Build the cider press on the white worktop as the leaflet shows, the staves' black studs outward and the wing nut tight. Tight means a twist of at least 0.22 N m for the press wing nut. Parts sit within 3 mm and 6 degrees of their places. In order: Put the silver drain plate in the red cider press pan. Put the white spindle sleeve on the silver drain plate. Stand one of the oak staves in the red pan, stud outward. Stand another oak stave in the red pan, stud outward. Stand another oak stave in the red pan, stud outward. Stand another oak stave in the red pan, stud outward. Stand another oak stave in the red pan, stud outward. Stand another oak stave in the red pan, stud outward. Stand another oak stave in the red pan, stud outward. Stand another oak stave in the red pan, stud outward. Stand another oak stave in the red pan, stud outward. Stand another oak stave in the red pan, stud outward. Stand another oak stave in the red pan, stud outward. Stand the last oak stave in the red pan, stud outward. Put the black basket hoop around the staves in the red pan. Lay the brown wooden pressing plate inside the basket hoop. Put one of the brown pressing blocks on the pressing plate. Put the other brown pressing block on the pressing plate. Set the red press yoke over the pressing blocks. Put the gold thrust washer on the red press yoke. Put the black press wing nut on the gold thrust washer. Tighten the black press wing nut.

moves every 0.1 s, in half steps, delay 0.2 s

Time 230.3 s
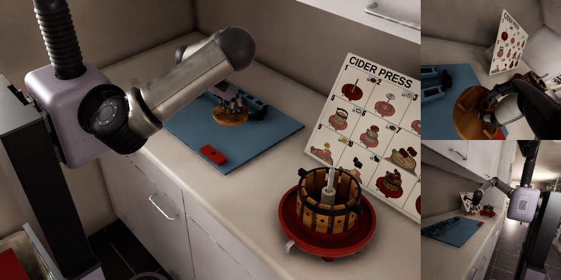C539 R508687510509598519588501453017t512520604i520550605m506549606r491535548e507611451

R577458398498516498500e501500372
R575456396498514498500e493510372
R573458396500514498500e487520372
R571458394500514500500e481530376
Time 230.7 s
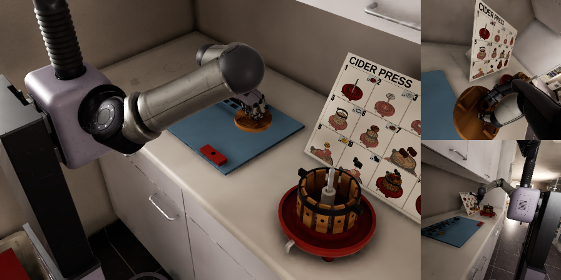C539 R523680492511598518583500445017t512520604i520550605m505549606r491536547e508611428

R569458392500516500500e475540382
R565458390498516500500e471550390
R563458390498516498500e469562398
R561456388498514498500
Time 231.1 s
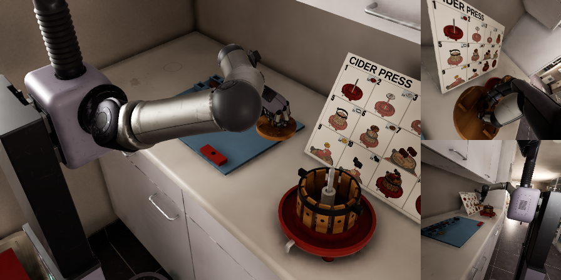C539 R536673472512598517578501437017t512520604i520550605m505549606r491536547e504618406

R561458386500514498500
R557460386500514500500
R555464384498516500500
R551472384498516500500
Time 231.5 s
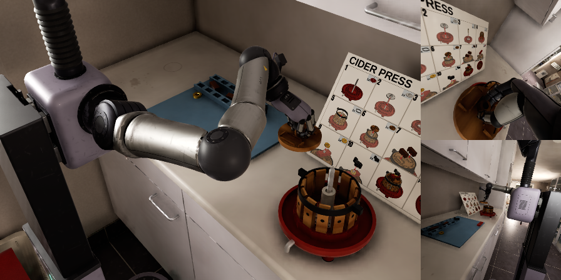C539 R546666452514598516573501431017t512520604i520550605m505549606r491536547e498632391

R547482388498514498500e472574468
R537494406498512498500e472552474
R526502430498510498500
R514502460
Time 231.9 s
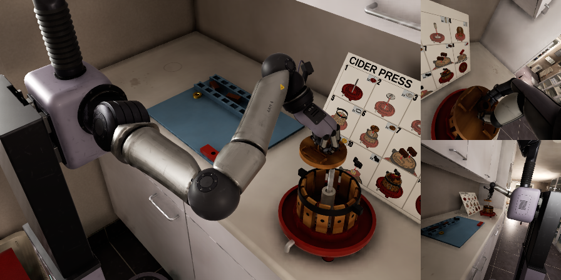C539 R555663433515598515567501426017t512520604i520550605m505549606r491536547e492645384

hold
hold
Ri499493498m500495498
hold
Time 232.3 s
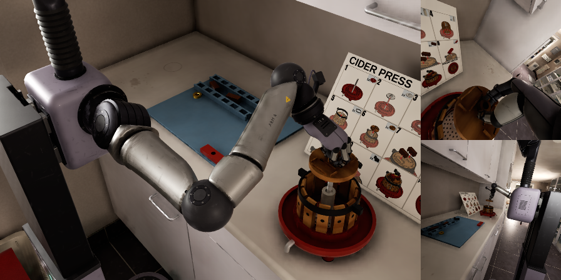C539 R557663427516598514565501424017t512520604i520550605m505549606r491536547e491647383

hold
hold
R498498504
R498496506
hold
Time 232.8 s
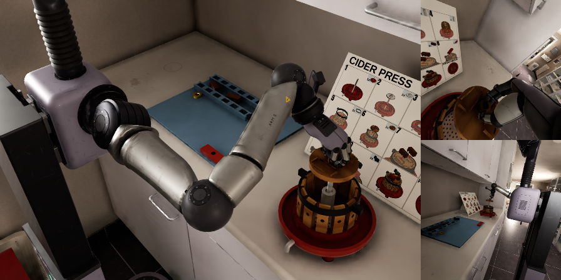C539 R557663427516598514565500424017t512520604i520549605m505549606r491536547e491647383

hold
hold
R498502502498496498500
R498506502496492498500
R496510502496492498500
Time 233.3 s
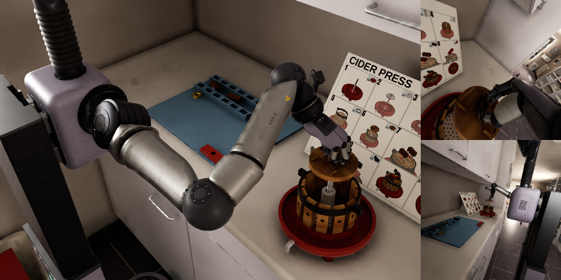C539 R557663428516598514565500424017t512520604i520549605m505549606r491536547e491647383

R498512502
R498514502
R498518502
R498526502
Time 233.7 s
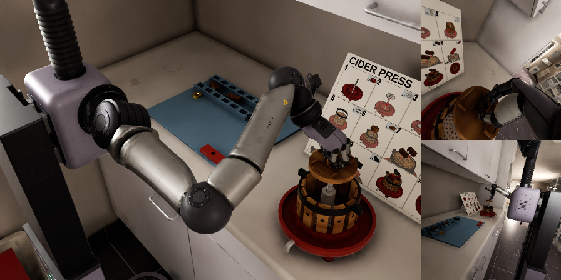C539 R557666428516598513568498426017t512520604i520549605m505549606r491536547e490649383

R498536502
R498548502
R498558502
R498556502
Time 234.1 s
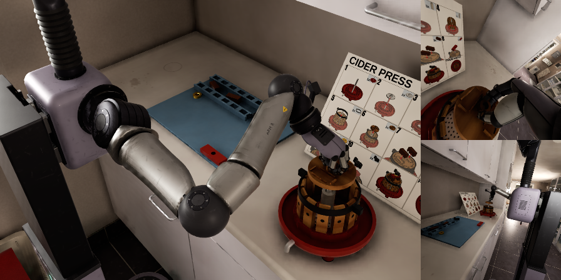C539 R557672428516598513568498426017t512520604i520549605m505549606r491536547e489651382

R498548502
R498532502
R498522502
R498512502
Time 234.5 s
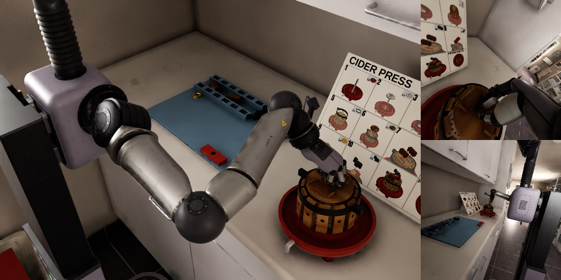C539 R557681428516598513568498426017t512520604i520549605m505549606r491536547e487653381

R498508502
hold
hold
hold
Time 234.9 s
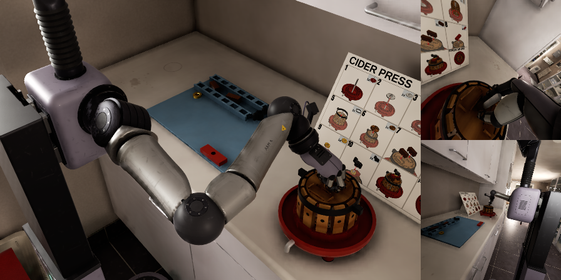C539 R557683428516598513568498426017t512520604i520549605m505549606r491536547e487653381

Rt500506499i499496499m500498499
Rt500499500i500499500m500499500
Rt500498500i500501500m500501500
Rt500497500i500503500m500503500
Rt500497500i500504500m500504500
Rt500493500i500512500m500513500r500499502
Rt501496500m500511500r500499504
Rt501500500i500507499m500508499r500498506
